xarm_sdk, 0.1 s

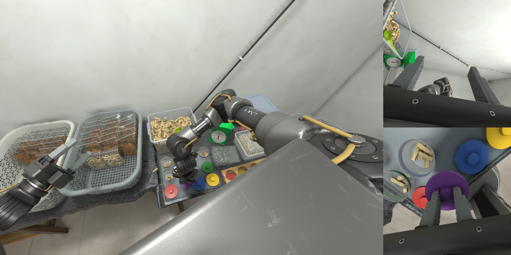R 333 -132 108, 0 0 -100, -70 -71 0, 22. L 512 166 411, 50 -86 0, 0 0 100, 75. Base. Head -30 52. Camera 115 -37 839, 53 -31 -79, -50 -87 0
right.set_servo_cartesian([332.9, -131.8, 108.4, -179.8, 0.2, -44.7])
right.set_gripper_position(171)
left.set_servo_cartesian([511.7, 166.1, 411.1, 89.9, 0.1, 30.3])
left.set_gripper_position(577)
base.move(0.0, 0.0, 0.0)
head.move(-30.1, 51.9)

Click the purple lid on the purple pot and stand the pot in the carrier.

right.set_servo_cartesian([353.5, -170.0, 119.4, -179.8, 0.2, -44.8])
right.set_gripper_position(0)
left.set_servo_cartesian([511.8, 165.6, 411.0, 89.9, 0.1, 30.3])
base.move(0.0, -0.1, 0.0)
